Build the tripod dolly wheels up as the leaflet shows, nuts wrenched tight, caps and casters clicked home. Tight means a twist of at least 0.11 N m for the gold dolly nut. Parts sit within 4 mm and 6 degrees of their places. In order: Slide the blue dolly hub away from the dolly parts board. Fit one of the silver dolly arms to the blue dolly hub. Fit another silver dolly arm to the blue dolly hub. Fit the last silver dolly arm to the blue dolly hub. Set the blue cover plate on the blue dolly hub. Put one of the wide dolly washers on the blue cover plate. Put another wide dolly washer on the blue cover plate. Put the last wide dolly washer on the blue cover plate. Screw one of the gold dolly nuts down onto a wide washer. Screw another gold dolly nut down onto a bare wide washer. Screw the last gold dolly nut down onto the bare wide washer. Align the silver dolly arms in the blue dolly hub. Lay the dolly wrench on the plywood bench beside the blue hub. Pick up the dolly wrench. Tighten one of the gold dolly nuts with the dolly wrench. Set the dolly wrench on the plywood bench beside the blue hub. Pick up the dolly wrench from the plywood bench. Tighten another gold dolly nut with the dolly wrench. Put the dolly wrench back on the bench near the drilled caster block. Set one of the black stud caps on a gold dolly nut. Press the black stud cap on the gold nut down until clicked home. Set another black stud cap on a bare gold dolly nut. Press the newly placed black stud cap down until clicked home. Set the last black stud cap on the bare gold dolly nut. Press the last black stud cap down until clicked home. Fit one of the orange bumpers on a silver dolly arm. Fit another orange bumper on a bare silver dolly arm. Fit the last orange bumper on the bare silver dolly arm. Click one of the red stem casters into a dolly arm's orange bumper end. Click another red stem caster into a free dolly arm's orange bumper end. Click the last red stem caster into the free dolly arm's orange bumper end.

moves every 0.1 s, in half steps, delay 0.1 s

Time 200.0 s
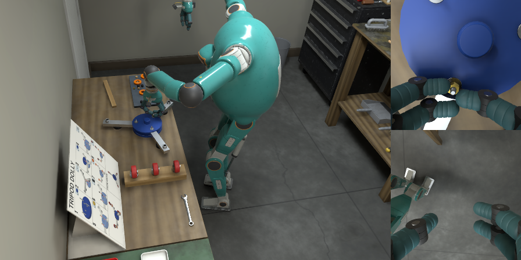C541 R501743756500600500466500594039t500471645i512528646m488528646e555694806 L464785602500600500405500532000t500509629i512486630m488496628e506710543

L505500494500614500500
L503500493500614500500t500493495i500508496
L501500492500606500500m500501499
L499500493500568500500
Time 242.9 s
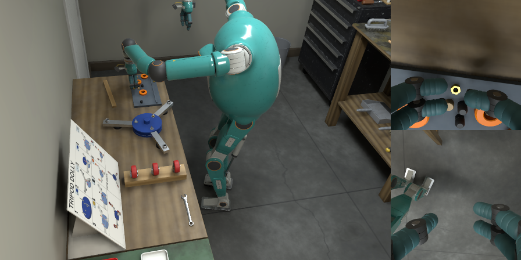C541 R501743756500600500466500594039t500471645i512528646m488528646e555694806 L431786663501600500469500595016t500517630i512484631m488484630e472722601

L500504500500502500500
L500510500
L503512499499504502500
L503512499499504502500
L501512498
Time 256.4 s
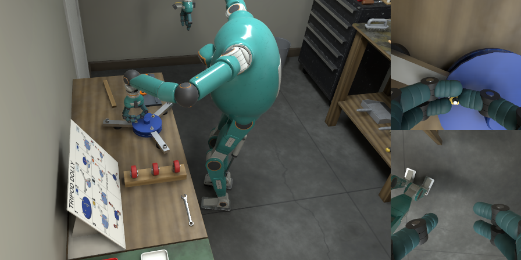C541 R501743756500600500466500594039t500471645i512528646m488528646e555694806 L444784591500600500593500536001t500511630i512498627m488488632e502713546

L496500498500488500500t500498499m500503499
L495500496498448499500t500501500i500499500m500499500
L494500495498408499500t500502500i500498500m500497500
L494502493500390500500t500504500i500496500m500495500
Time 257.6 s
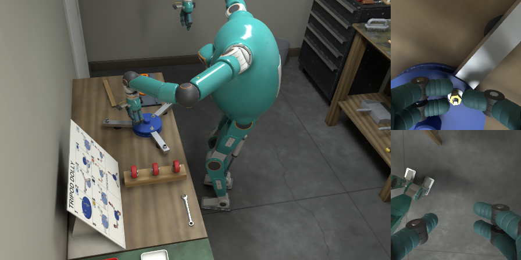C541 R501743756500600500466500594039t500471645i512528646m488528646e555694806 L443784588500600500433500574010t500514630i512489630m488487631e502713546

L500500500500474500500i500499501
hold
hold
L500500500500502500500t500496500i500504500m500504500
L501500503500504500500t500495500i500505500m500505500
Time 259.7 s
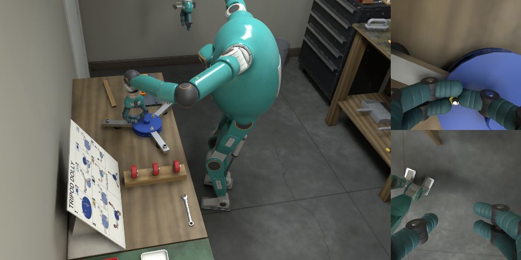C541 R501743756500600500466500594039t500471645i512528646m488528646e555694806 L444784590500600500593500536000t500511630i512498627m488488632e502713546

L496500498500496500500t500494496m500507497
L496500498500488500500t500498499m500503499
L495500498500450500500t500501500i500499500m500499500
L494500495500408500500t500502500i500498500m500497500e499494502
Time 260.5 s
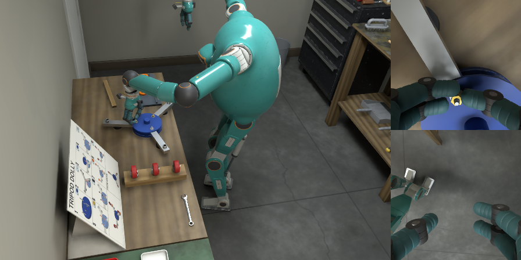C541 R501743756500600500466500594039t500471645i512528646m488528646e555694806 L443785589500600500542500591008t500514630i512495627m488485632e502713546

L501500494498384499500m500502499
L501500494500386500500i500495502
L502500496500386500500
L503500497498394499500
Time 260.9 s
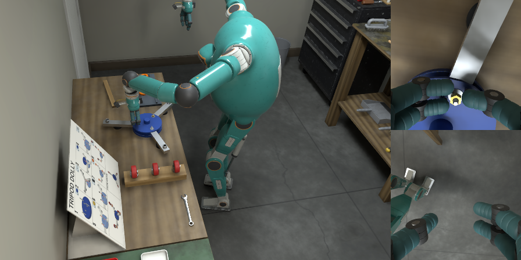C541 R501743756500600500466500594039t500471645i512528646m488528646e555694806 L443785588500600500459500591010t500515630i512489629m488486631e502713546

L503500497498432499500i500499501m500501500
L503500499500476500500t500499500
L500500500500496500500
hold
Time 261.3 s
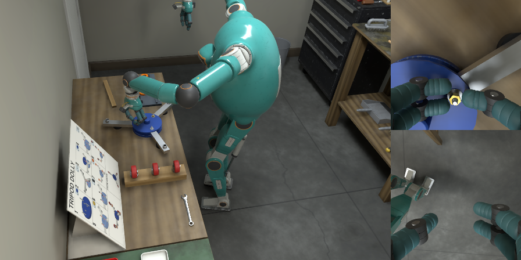C541 R501743756500600500466500594039t500471645i512528646m488528646e555694806 L443785588500600500420500559010t500514630i512487630m488487631e503713546

Lt500496500i500504500m500504500
L500500500500502500500t500495500i500505500m500505500
L502500501i500505500m500502500
L501500503502504501500t500501500i500505500m500500499
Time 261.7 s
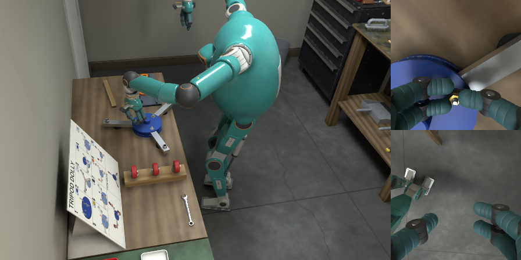C541 R501743756500600500466500594039t500471645i512528646m488528646e555694806 L443784588500600500420500560004t500511630i512491631m488489632e503713546

L499502502500512500500t500499498i500501499m500503498
L499500502500550500500t500496497i500502498m500505497e497494503
L497500503502590501500t500493496i500503497m500507497
L496500505502610501500t500494497i500502499
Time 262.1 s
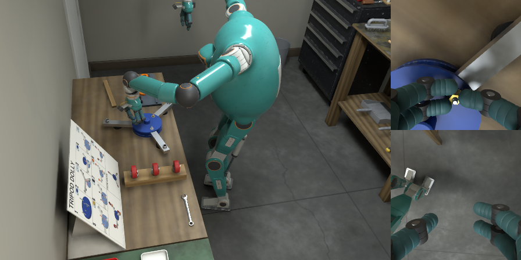C541 R501743756500600500466500594039t500471645i512528646m488528646e555694806 L443785588500600500438500578003t500511630i512494629m488489631e502713546

L498500505500614500500i500502499
L499500506500614500500t500494496
L500500504502612501500t500493495i500502499m500508496
L500500504502614501500m500509496
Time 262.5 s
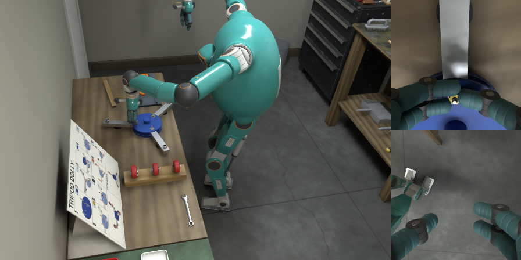C541 R501743756500600500466500594039t500471645i512528646m488528646e555694806 L443785589500600500516500599002t500511630i512496628m488488631e502713547

L500500504502614501500t500492495i500502499
L503500503502614501500e498494499
L503500503502606501500
L501500503500566500500
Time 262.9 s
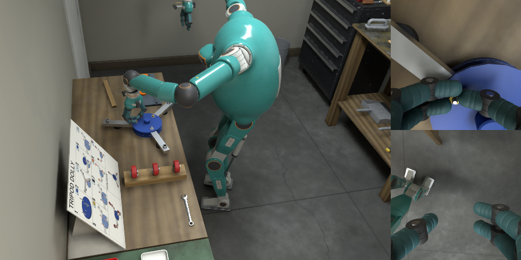C541 R501743756500600500466500594039t500471645i512528646m488528646e555694806 L444785590500600500584500554000t500511630i512498627m488489631e502713546

L498500499500524500500
hold
hold
Lt500494496m500507496
L496502500502488501500t500498499m500503499
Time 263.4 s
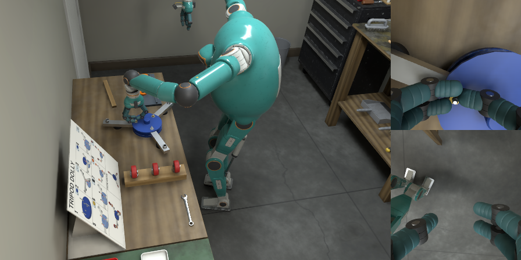C541 R501743756500600500466500594039t500471645i512528646m488528646e555694806 L444785590500600500593500536000t500511630i512498627m488489632e501713546

L494502499499448502500t500501500i500499500m500499500
L493500497500408500500t500502500i500498500m500497500
L494500495500388500500t500504500i500496500m500495500
L496502494498384499500i500496500m500497500
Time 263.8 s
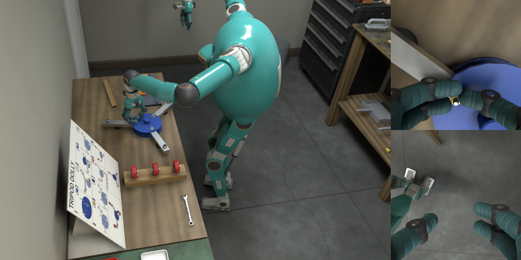C541 R501743756500600500466500594039t500471645i512528646m488528646e555694806 L443785590500600500581500558001t500511630i512498627m488489631e501713546

L500500496498386499500i500494501m500499500
L500500496500388500500t500500499i500494502m500501499
L501500494500386500500i500495502e503494499
L502500495498384499500i500496502m500502499
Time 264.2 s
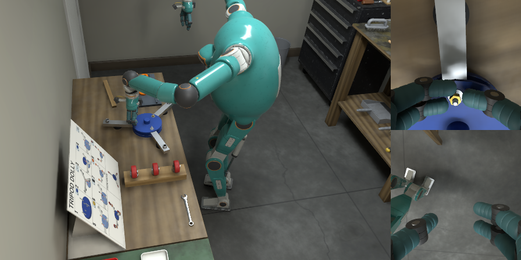C541 R501743756500600500466500594039t500471645i512528646m488528646e555694806 L443785589500600500500500600010t500515630i512491628m488485631e502714546

L502498496498386499500
L504502495500394500500
L502500496500432500500i500499501
hold
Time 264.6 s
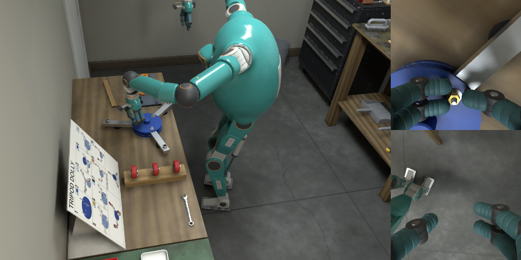C541 R501743756500600500466500594039t500471645i512528646m488528646e555694806 L443785588500600500426500568010t500514629i512488630m488487631e502713546

L499500502
L499500502500500500500
L500500500
Lt500496500i500504500
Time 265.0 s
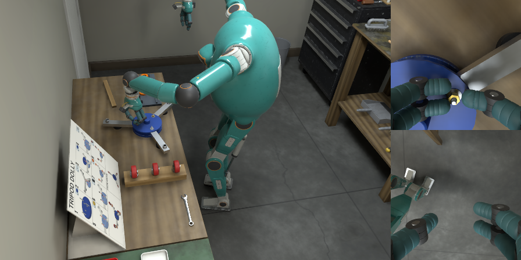C541 R501743756500600500466500594039t500471645i512528646m488528646e555694806 L443785588500600500420500559010t500514629i512487631m488487630e502713546

Lt500495500i500505500
L502500501500502500500t500495500i500505500
L502500501500504500500t500496500i500505500
L502500501500512500500t500501500i500501500
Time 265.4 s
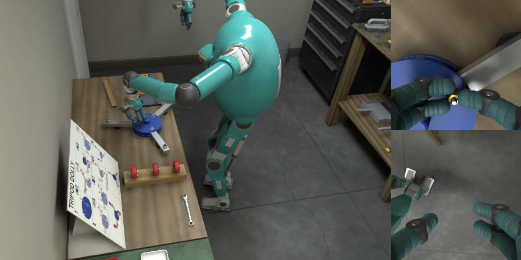C541 R501743756500600500466500594039t500471645i512528646m488528646e555694806 L443785588500600500420500560004t500510630i512492631m488487630e502713546

L500502500500550500500t500499498i500501499m500502499
L498502504502590501500t500496497i500502498m500504498
L498500505502608501500t500493495i500504497m500506497
L499500506500614500500
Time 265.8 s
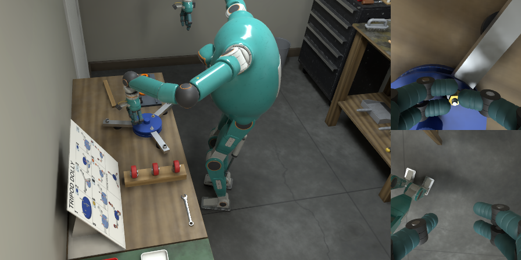C541 R500743756500600500466500594039t500471645i512528646m488528646e555694806 L443785588500600500454500589003t500511629i512494629m488487630e502713546

L502500505500616500500t500492495i500504498m500507497e497494503
L502500505500614500500i500502499
L503500503502612501500m500508497
L503500503502612501500i500501500
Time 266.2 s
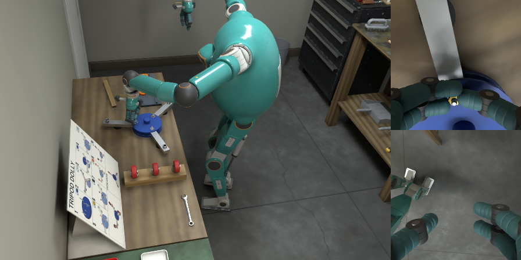C541 R501743756500600500466500594039t500471645i512528646m488528646e555694806 L443785590500600500537500593000t500510630i512498627m488487631e501713547

L504500502502612501500
L504500502500606500500
L503500499500568500500
hold
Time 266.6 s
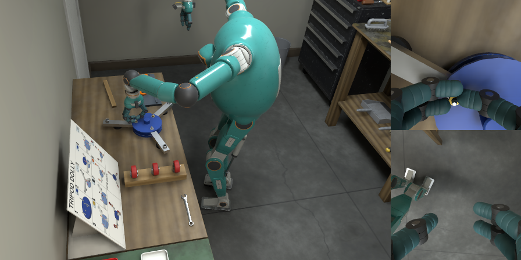C541 R501743756500600500466500594039t500471645i512528646m488528646e555694806 L444785591500600500591500541000t500510630i512498628m488487631e502713546

L499500497500504500500
hold
Lt500494497m500506497
L497500497500496500500t500498499m500502499
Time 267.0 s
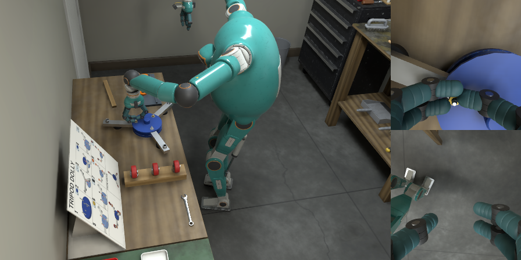C541 R501743756500600500466500594039t500471645i512528646m488528646e555694806 L444785591500600500593500536000t500510630i512498628m488487631e502713546

L497500497500486500500t500501500i500499500m500499500
L496502494500448500500t500502500i500498500m500498500
L494502493500408500500t500504500i500496500m500496500
L494500495500390500500m500498500
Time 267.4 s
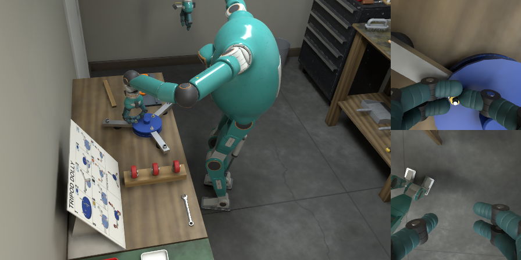C541 R501743756500600500466500594039t500471645i512528646m488528646e555694806 L444785590500600500581500558003t500512630i512497627m488486631e502714546

L495500496498386499500m500501500e499494502
L498500495498386499500
L498498495497386501500i500495501
L501502494498386499500i500494502
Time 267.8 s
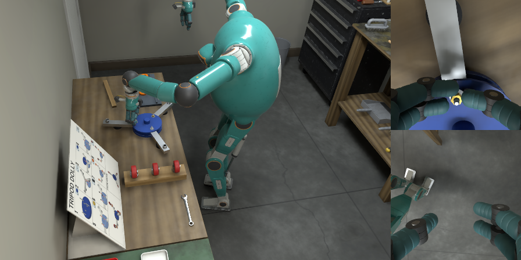C541 R501743756500600500466500594039t500471645i512528646m488528646e555694806 L443785589500600500510500599007t500514630i512494628m488486631e502713546

L502500496500386500500
L502500495500386500500i500496502
L504500495500394500500
L503500499500432500500
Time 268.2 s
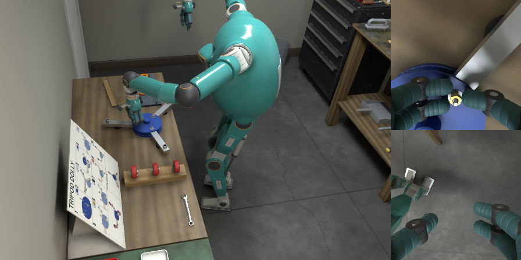C541 R501743756500600500466500594039t500471645i512528646m488528646e555694806 L443785588500600500433500574010t500514630i512489630m488487631e502713546

L500500500
L500500500498496499500
hold
hold
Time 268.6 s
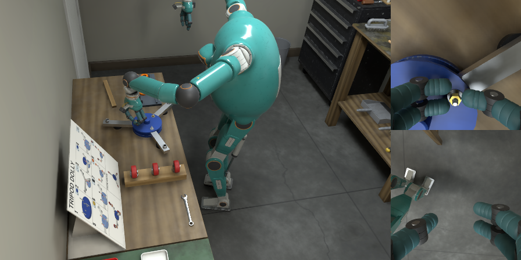C541 R501743756500600500466500594039t500471645i512528646m488528646e555694806 L443785587500600499419500559010t500514630i512488630m488487631e503713546

L499500502502502501500t500495500i500504501m500505500
Lt500494500
L499500502500504500500i500505500m500503500
L499500502500514500500t500500499i500506499m500500499
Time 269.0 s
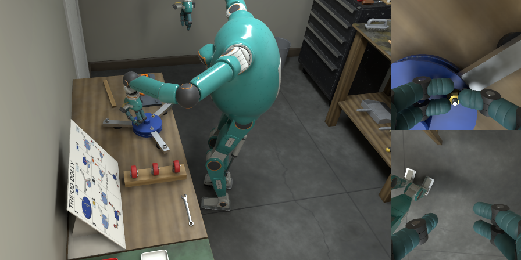C541 R501743756500600500466500594039t500471645i512528646m488528646e555694806 L443785588500600500420500560005t500511631i512491631m488488632e503713546

L498502504500550500500t500499498i500501499m500504498
L498502504502590501500t500496496i500502498m500506496
L498500505502610501500t500493495i500503497m500508496e495496502
L498500505500612500500t500492496m500508496
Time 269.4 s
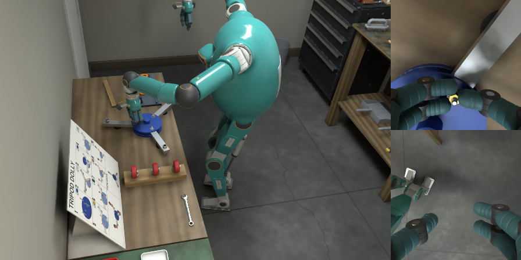C541 R501743756500600500466500594039t500471645i512528646m488528646e555694806 L443785588500600500455500589003t500511629i512494629m488488631e502714546

L499500506500614500500t500493496i500503498m500508496
L500500504502614501500
L500500504502614501500t500493496i500502500m500510496
L503500503502614501500
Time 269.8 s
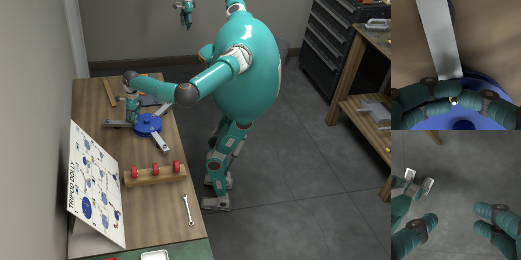C541 R501743756500600500466500594039t500471645i512528646m488528646e555694806 L443785590500600500536500593000t500510629i512497627m488488631e501713546

L503502503500614500500
L503502503500606500500
L502502501500568500500
L498502499502524501500
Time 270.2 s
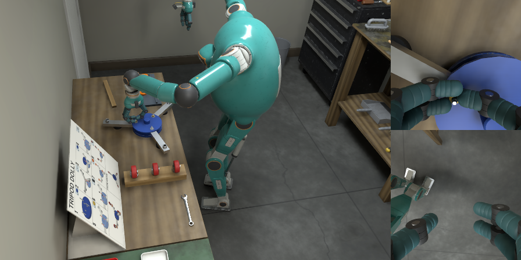C541 R501743756500600500466500594039t500471645i512528646m488528646e555694806 L444785590500600500589500546000t500510630i512498628m488488632e501714546

hold
L497502501500500500500
L500500500
hold
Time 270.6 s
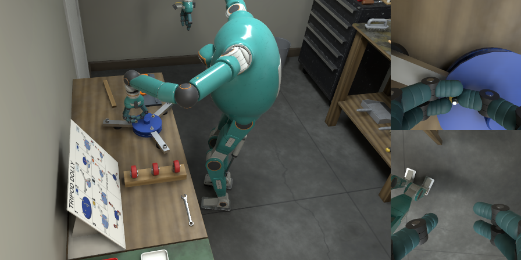C541 R501743756500600500466500594039t500471645i512528646m488528646e555694806 L444785590500600500593500536000t500510630i512498628m488488632e502714546

hold
hold
L497502501500498500500t500494496m500508496
L496502500500488500500t500497498m500504498
L494502499500450500500t500501500i500499500m500499500
